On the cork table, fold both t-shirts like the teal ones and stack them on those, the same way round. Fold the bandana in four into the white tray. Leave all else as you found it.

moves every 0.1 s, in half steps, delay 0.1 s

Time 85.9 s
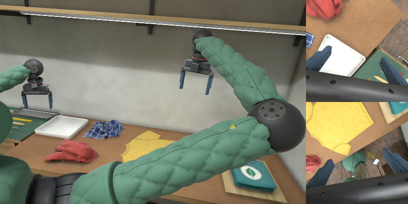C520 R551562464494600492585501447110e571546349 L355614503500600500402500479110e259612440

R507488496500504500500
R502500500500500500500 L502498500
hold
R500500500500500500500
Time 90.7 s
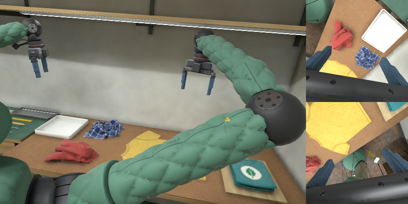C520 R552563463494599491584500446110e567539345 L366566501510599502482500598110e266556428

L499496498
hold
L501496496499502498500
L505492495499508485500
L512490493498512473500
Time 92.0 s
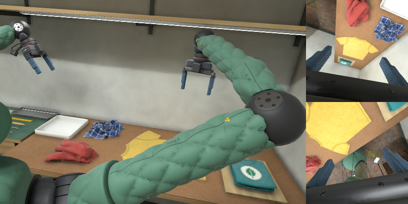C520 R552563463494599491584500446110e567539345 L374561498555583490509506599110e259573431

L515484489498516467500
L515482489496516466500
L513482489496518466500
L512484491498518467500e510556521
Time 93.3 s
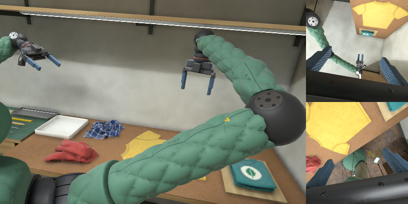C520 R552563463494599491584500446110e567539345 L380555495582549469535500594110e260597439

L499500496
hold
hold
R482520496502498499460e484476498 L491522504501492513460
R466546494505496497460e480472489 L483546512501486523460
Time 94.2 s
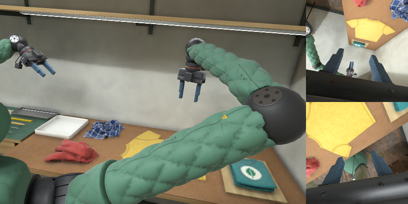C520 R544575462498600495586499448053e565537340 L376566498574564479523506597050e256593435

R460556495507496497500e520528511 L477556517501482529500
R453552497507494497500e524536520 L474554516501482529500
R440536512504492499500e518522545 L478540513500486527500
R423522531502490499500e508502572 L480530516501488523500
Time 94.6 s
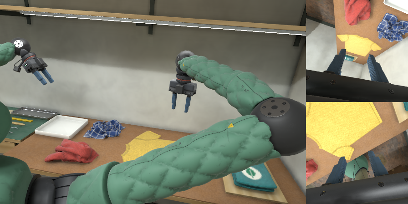C520 R536587462500600499587500451051e569542339 L372579502561578487509509599050e254588432

R414514543500490500500e498488586 L481524518501488521500
R412514543500490500500e492486588 L481524518500488518500
R414512541500490500500e488484587 L482522516500488518500
R414510541500490502500e483480589 L482522514501488521500
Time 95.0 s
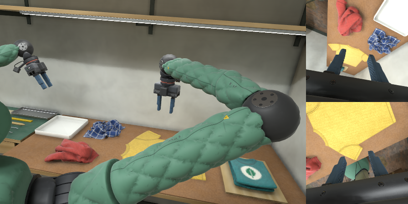C520 R519592470501600500591499458051e568541353 L369585506549587492499510599050e255584432

R412512541501490502500e475476589 L482520514501490521500
R414512541502490500500e469472587 L482520514502490519500
R414512541502488500500e463468588 L480522516502488519500
R414510543500488502500e457464588 L480520516500488518500
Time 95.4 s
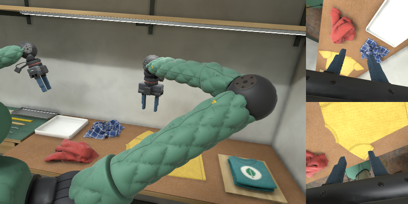C520 R501596480501600500593499464051e563535369 L365591510536593496490509599050e257580432

R412512543501490502500e448464589 L480522516499488520500
R412512543501490502500 L482522516501488521500
R412512543502490500500 L482522514501488521500
R414510543502490500500 L480520514502490519500
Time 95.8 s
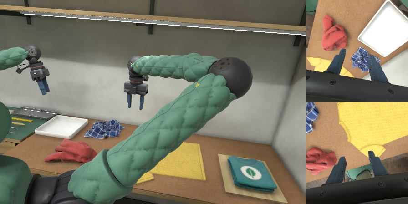C520 R483599489500600500596500472051e554528385 L361596514523597498480507598050e259576432

R414510541501490502500 L480520516500490518500
R414512541500488502500e447494594 L480520516499488520500
R411512545500488500500e459518605 L482520516501488521500
R419512540502490500500e459518597 L483520512502490519500
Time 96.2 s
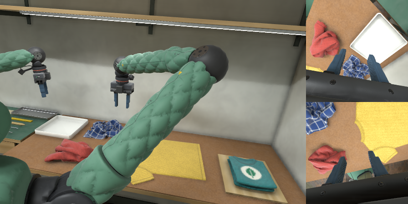C520 R465602499500600500598500479051e543523401 L357601518509600499471503596050e262573434

R449506525 L490510506502494511500
L494500499
hold
L499494496500500500500
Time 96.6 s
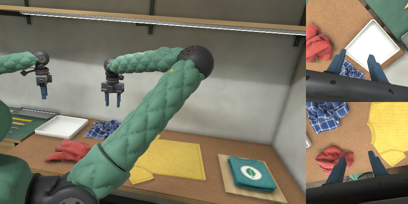C520 R454604505501600500599499484051e538524412 L355604521500600500466500594050e264571435

hold
hold
L498500501
R497494497 L498498501
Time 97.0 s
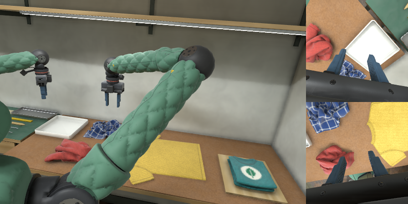C520 R454604505500600500599500484051e538525412 L355604521500600500466500594050e265571435

hold
R499494498
hold
L499498498
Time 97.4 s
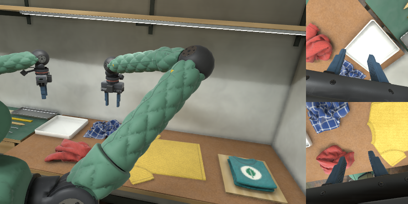C520 R454604505500600500599500484051e538524412 L355604521500600500466500594050e265571435

B500499498
B499493489
B498484475
B496476461
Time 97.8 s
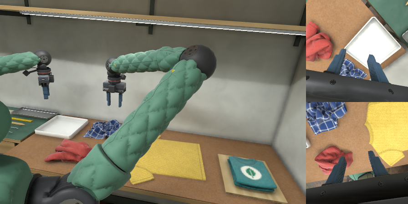C520 R459603504501600500598499481051e540524410 L360604522501600500468500595050e267571437

B495469449
B494462438
B492457431
B491455427
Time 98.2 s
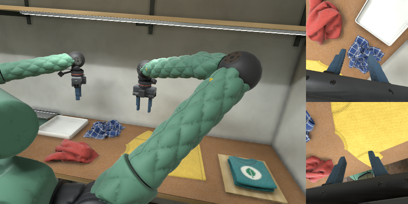C520 R502604492500600500594500466051e564525389 L408604526500600500484500599050e299571455

B492454425
B492455426
B493460433
B494465443
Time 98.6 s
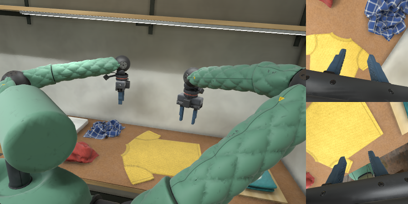C520 R555604466500600500585500447051e593524353 L470604519500600500505500600050e347571473

B495473456
B497481470
B499490484
hold
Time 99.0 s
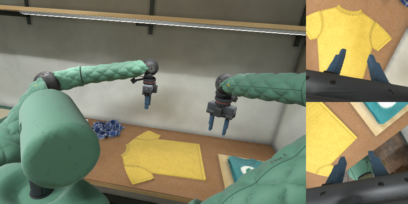C520 R580604448500600500578500438051e607524327 L502604510500600500517500599050e379572479

hold
hold
hold
hold
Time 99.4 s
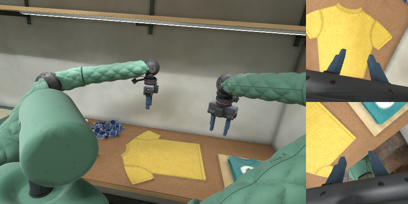C520 R580604448500600500578500437051e608524325 L502604510500600500517500599050e381572480

hold
hold
R496496499 L496498499 B500500500
B498507500
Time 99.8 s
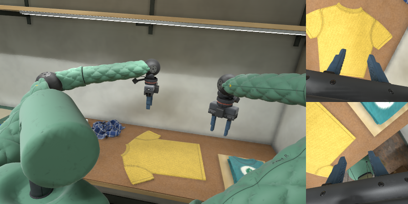C520 R581604448500600500578500437051e608524325 L502604510500600500517500599050e382571479

B493520500
B488534499
B485544499
B485546498
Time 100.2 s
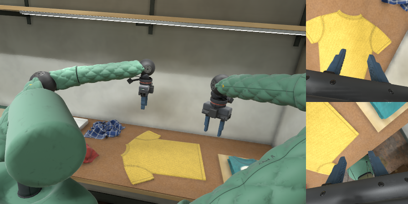C520 R571604447500600500578500437051e599524325 L493604510500600500517500599050e372571479

B487540499
B490528500
B496512501
hold
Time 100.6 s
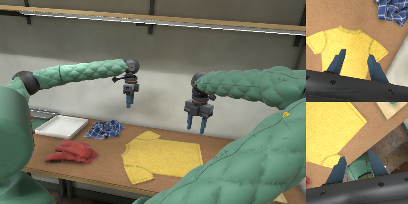C520 R554603446501600500578499437051e583525324 L476604509500600500517500598050e358571479

L505496497
hold
hold
hold
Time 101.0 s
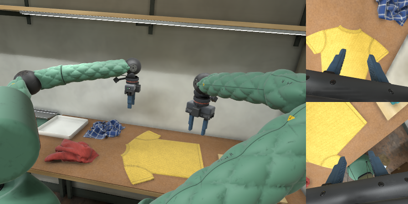C520 R555604447500600500578500437051e582525324 L478604509500600500517500599050e356571479

hold
hold
hold
hold
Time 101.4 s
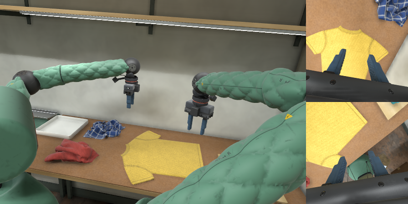C520 R555604447500600500578500437051e582525324 L477604509500600500517500599050e356571479

hold
hold
hold
R499498498501502502500
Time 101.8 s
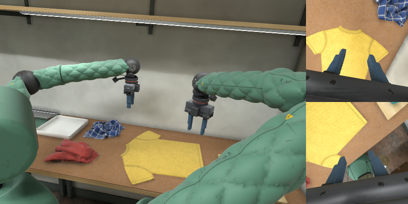C520 R555604447500600500578500437051e582524324 L477604509500600500517500599050e356571479

R499496496
R499494496503504505500e501502506 L499498498
R497492495504504507500
R497492493504506507500e501502502
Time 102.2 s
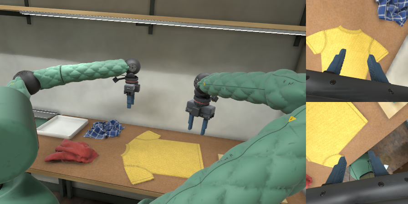C520 R555604446497600502576503435051e583525323 L477604509500600500517500599050e356571479

R500494492504506507500e502502500
R497492493506508510500e502502499
R497490493507508512500e506506493
R498488491507510512500e506506491
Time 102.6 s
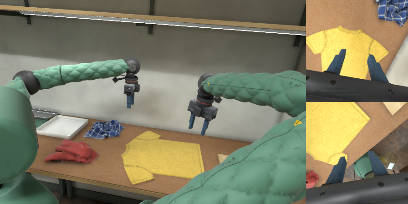C520 R555603445491599506573511432051e583525319 L477604509500600500517500599050e356571479

R500488492507510514500e507508489
R498486491508512516500e507508487
R499486494510514517500e508510483
R499484494510514517500e508510481
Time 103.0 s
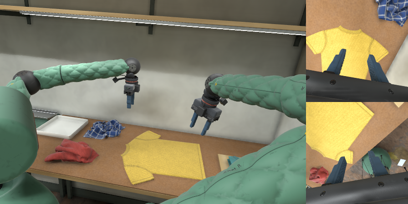C520 R556601444481597513565523427051e584526313 L477604509500600500517500599050e356571479

R500484492512514519500e509514480
R500480492511516521500e510514476
R502478492511518521500e512516476
R501476494513518524500e512518474
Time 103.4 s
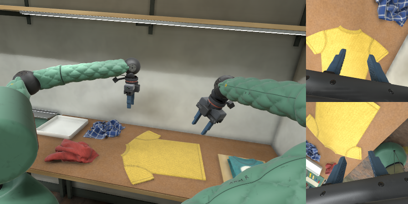C520 R556598442469592524552537423051e586529305 L477604509500600500517500599050e356572479

R503474497514518526500e513520472
R505474495514520526500e513522470
R507472496514522528500e513524470
R507470496516522528500e513526470
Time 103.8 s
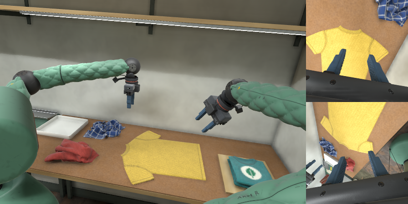C520 R558593442457582538533553422051e588533295 L477604509500600500517500599050e356572479

R511466498515524530500e516530469
R513466497515524532500e518532469
R517466498515524534500e518536469
R519464498515526534500e517538471
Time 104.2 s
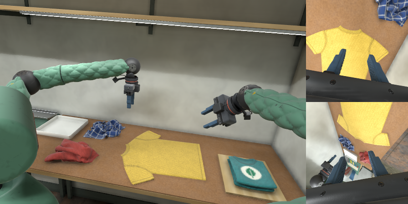C520 R561586441448566555505566425051e590539286 L477604509500600500517500599050e356571479

R523464499515526534500e517540471
R527464498516528537500e519544472
R531466499516528539500e519548472
R533468498513526540500e520550476
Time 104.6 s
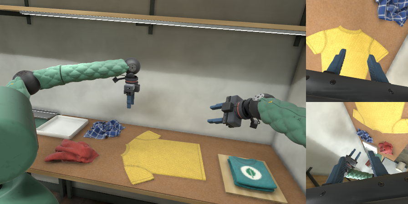C520 R567580442446544572472571435051e592547276 L477604509500600500517500599050e356572479

R537470499511526540500e522552478
R541472499511528542500e523556481
R542476497510528544500e521556482
R544482498508528543500e520556484
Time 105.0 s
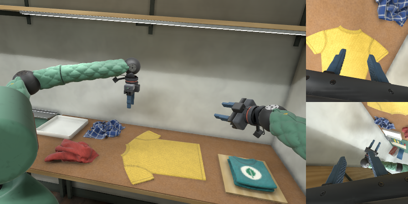C520 R575574442452522585440562449051e595557269 L477604509500600500517500599050e356572479

R548488499508528545500e523562489
R548494499505526546500
R547502501503526548500
R547506503501526548500
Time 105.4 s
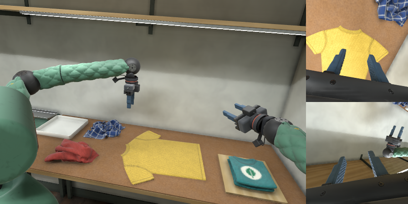C520 R586573442465504594414539466051e598569264 L477604509500600500517500599050e356572479

R544514504499524547500e521560505
R540522505497522549500e520558509
R534530506495520548500e522562511
R529538509493520548500e523564516
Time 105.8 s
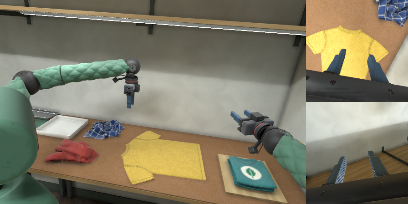C520 R596577443481496598402505482051e602581262 L477604509500600500517500599050e356572479

R524544512490518549500
R515550514489516549500e521558525
R504554517487514548500e522560530
R495558519483512545500e521556532
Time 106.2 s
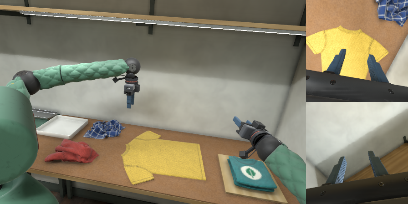C520 R601588446495499600405468495051e605593264 L477604509500600500517500599050e356572479

R488562518482510543500e519550533
R481566520479510544500e520548538
R477564521478508542500e520548546
R473562520476506540500e520546548
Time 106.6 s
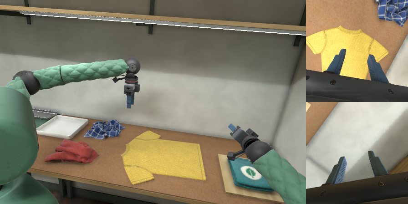C520 R599602451501512599421439508051e608603269 L477604509500600500517500599050e356572479

R471560520475506537500e518540547
R473556518474508533500e517534551
R477552517474508531500
R482546516475508529500
